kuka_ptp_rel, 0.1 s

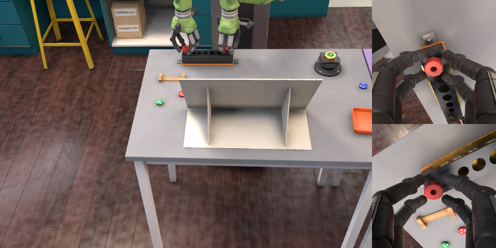R joints -9 -48 90 68 126 140 62, 390 -149 931, 0 0 -100, 29 96 0, 23, tips 18 -19 147, 18 19 147, -18 20 147, -18 -19 147. L joints -32 -29 66 81 108 162 -51, 365 21 929, 0 0 -100, 98 -18 0, 22, tips 19 19 146, 18 -19 146, -18 -20 147, -18 20 146. Torso joints 745. Base. Camera 1777 244 1961, -67 -20 -71, -23 97 -6

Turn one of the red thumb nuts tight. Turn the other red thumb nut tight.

R: PTP_REL {A1 -0.21, A2 -0.82, A3 1.78, A4 -1.77, A5 0.64, A6 -1.20, A7 -10.43}
R: GRIP(22.8)
L: PTP_REL {A1 0.04, A2 0.33, A3 -0.56, A4 0.40, A5 -0.57, A6 0.55, A7 10.92}
L: GRIP(21.8)
